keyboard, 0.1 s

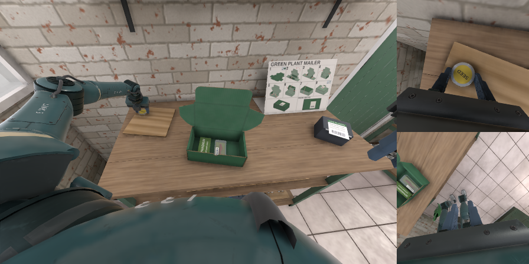R 349 207 132, 0 100 0, 85 0 -53, 24. L -341 500 646, -14 92 37, 99 13 6, 54. Base. Head 23 47. Camera 535, 0 73 69, 100 0 0

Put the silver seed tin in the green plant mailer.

L> r15 s2 x2
